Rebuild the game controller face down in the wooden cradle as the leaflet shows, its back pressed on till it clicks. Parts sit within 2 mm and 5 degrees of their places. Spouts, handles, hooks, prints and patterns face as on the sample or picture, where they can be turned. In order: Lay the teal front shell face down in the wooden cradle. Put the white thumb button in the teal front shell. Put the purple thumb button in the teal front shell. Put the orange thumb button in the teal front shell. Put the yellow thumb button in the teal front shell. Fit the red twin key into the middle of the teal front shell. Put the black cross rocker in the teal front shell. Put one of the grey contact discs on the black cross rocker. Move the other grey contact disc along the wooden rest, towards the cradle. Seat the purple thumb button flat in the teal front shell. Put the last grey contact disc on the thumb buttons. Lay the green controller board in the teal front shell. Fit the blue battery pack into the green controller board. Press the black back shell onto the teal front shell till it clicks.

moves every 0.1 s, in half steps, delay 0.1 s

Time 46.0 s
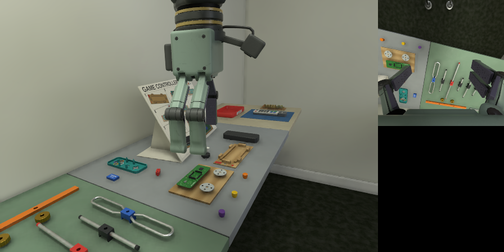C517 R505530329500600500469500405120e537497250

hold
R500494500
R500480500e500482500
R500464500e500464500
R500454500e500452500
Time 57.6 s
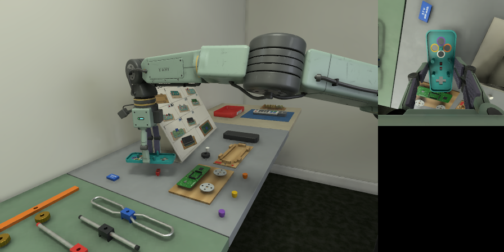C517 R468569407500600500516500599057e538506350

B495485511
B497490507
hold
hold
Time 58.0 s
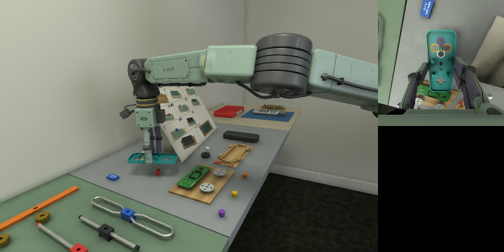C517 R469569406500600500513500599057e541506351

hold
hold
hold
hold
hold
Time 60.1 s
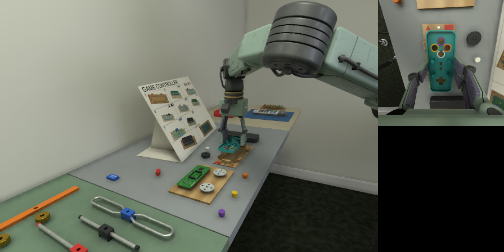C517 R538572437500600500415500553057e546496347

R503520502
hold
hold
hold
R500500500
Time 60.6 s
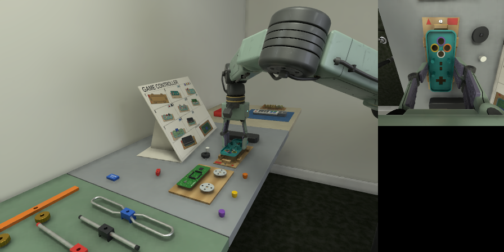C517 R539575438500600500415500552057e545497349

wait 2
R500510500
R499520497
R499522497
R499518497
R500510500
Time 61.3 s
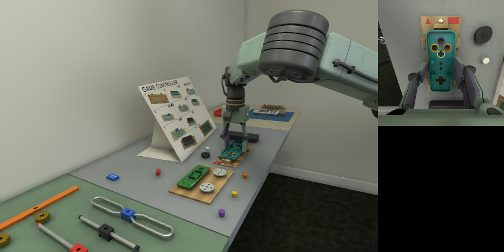C517 R539578437500600500415500552057e545499349

hold
hold
hold
R500500500500500500511
hold
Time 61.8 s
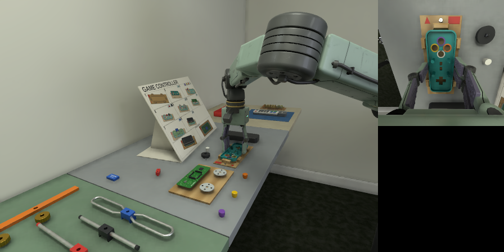C517 R539579437500600500415500552057e544499349

hold
hold
hold
hold
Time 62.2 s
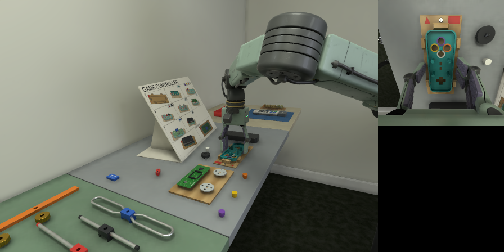C517 R539579437500600500415500552068e544499349

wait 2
R499478502
R494456501500506500500
R484452507500532500500
R474468512500560500500
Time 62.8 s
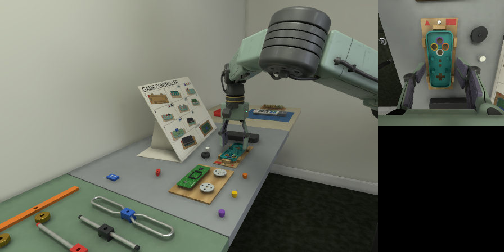C517 R538574437500600500417500555068e545497349

R472482515500582500500e486528510
R473490514500592500500
R478494512500594500500
R479496511500598500500
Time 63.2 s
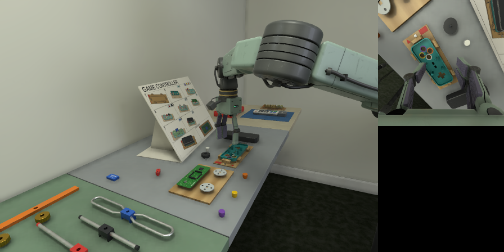C517 R532570440500600500460500592068e543501350

R480498509500596500500
R483500508500594500500
R483498508502594501500
R483498508502596501500
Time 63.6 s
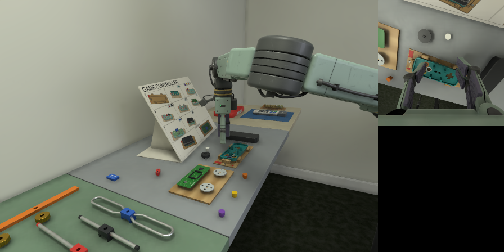C517 R529569442501600500527500596068e541506352

R483500508499596502500
R485500509499596502500
R483500508500594500500
R483500508500596500500
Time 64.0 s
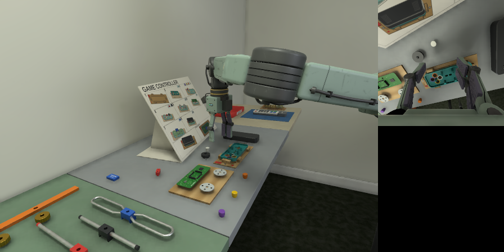C517 R525569444500600500581500558068e540510355

R482500510500596500500
R480500509500596500500
R479500511500596500500
R479502511500594500500
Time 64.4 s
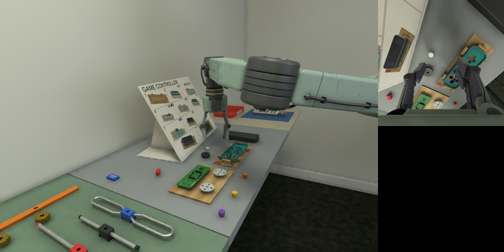C517 R521569446500600500600500494068e538514357

R475504513500596500500
R470506514500592500500
R473510514502566501500
R482516510502534501500
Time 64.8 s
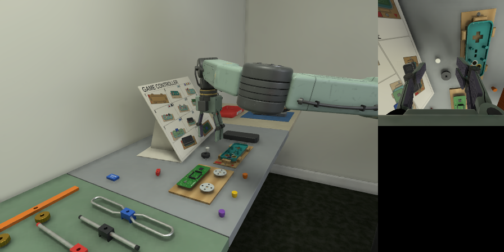C517 R516570449501600500576500435068e537516361

R491512504499514502500
hold
R500500500
hold
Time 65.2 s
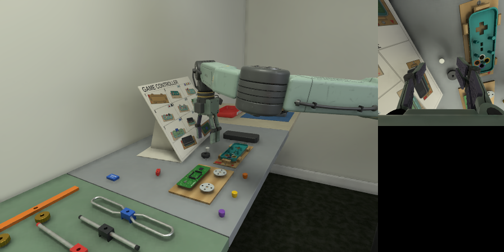C517 R514572449500600500569500428068e537518362

hold
R500500500501500498460
R500500500501500498460
R500500500500500500460
R500500500500500500463
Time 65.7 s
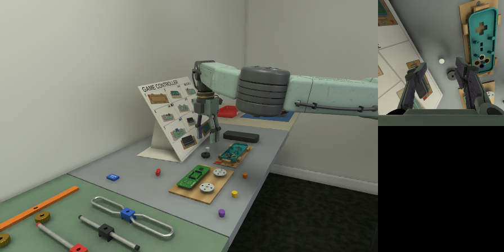C517 R514572449501600500569500428061e537518362

hold
hold
hold
hold
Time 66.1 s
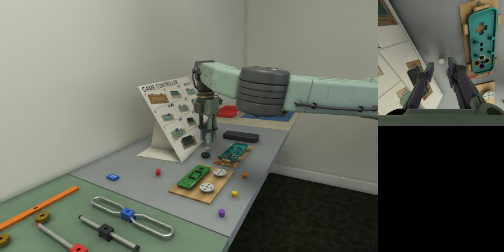C517 R514572449501600500569500428027e537518362

R500510500500516500500
R501530498502546501500
R503542499500554500500
R503538499500534500500e497528501
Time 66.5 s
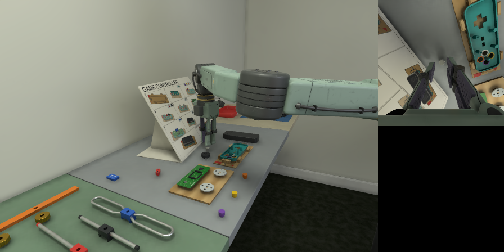C517 R514576449500600501553500416027e537520362

R500524500
R500512500
hold
R500500500
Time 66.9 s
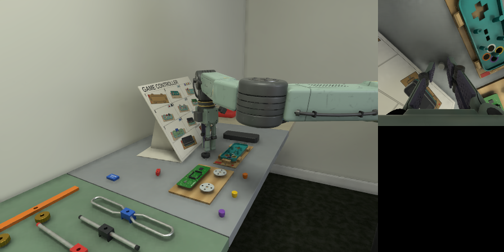C517 R515580449500600500545500411027e537524362

hold
R498498499500500500483
hold
hold
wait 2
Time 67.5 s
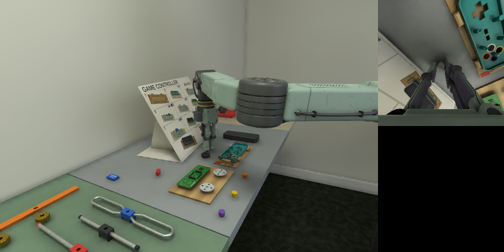C517 R514580449500600500545500411015e537523362

hold
hold
R500500500500500500497
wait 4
R500476500
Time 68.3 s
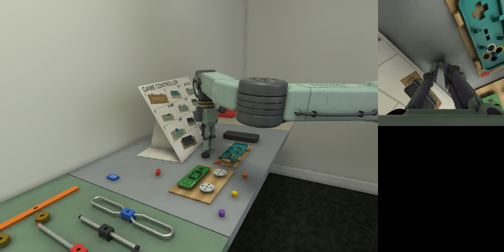C517 R514580449500600500545500411013e537523362

R504452498500502500500
R517440484500514500500
R532446471500532500500
R545462462500558500500
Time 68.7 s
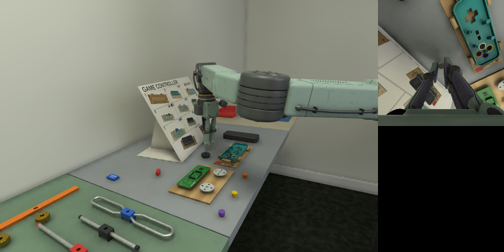C517 R516573448500600500542500409013e537520360

R549480460500578500500
R549494460500590500500
R549500460498590499500
R550506458498580499500
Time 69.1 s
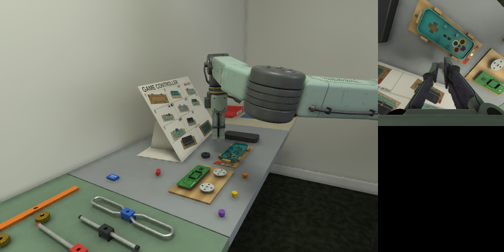C517 R525567440499600501493501400013e539518351

R550510458498568499500
R535516470498540499500
R519520484
R508516495
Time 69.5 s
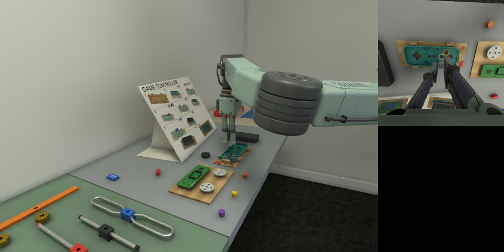C517 R534569432499600500449500414013e542521343

R503508499501500498500
R500502500
R498500499500500500500
hold
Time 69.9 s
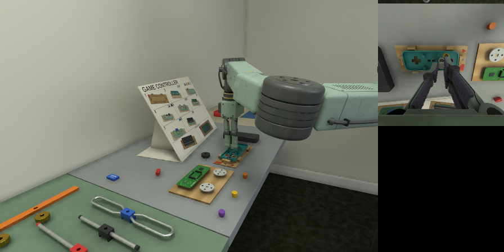C517 R535571431500600501448501415013e542522342

hold
hold
R499520502
R499538502
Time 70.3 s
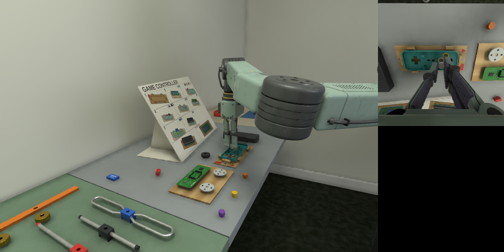C517 R535571431500600500448500415013e542522342

R500540500e499528497
R498526499
R500514500
hold
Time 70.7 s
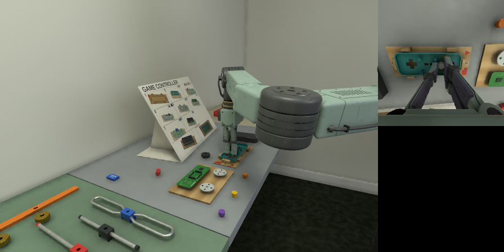C517 R535578431500600500448500415013e542527342

hold
hold
R500500500500500500505
hold
hold
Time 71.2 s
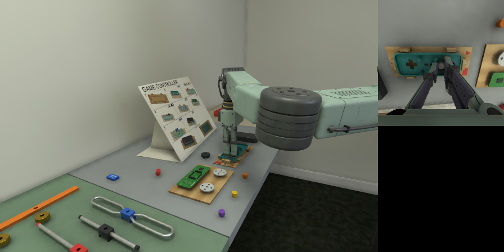C517 R535578431500600500448500415015e542527342

hold
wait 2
R499480497
R496462491500498500500
R490458463500490500500
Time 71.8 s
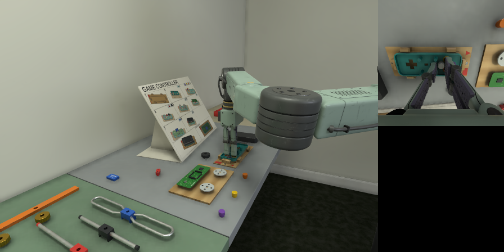C517 R535577431500600500448500415018e542526342

R483468433500478500500
R476480405500456500500
R473488392500436500500
R471494383498418499500
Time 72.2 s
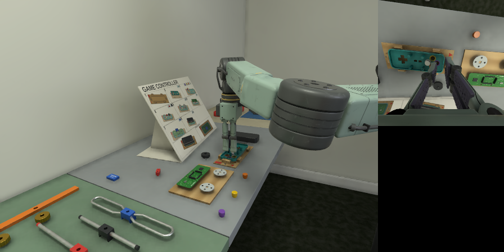C517 R532570419500600501462500407018e547523331

R474498390498412499500
R474500394498408499500
R474500397500408500500e561500436
R474500394500408500500e563500440
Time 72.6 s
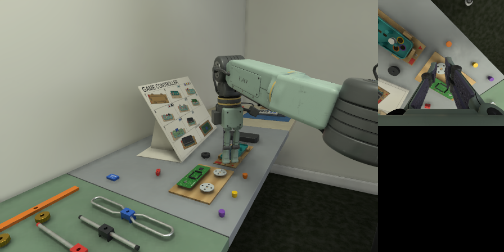C517 R526569396500600500522500403018e559522313

R474500394500408500500e562502446
R472500389498414499500e564494450
R472500386498422499500e563496455
R475504395500440500500
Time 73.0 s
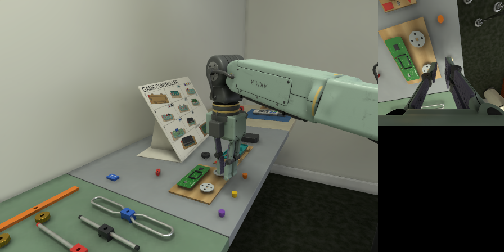C517 R520569374500600501577500436018e573522302

R479506416499460502500
R487512445497480501500
R492516471
R496512488
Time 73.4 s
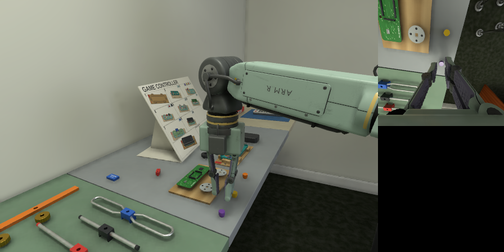C517 R516571357500600501593500463018e582522296

R499504497500500500500
R500500500
hold
hold
R500488500500482500509
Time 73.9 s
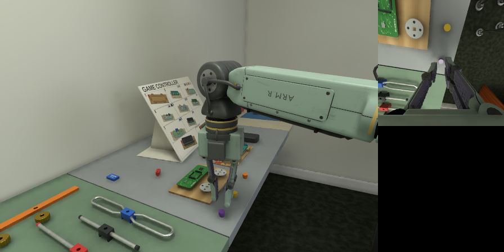C517 R516572355500600500593500464018e582523295

R500482500500464500500
R500494500500462500500
R500512500500470500500
R500514500
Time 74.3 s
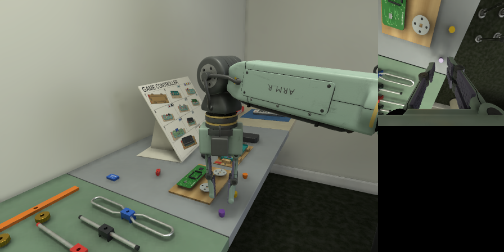C517 R516570355500600500598500482027e582521295

R500506500500494500500
hold
hold
hold
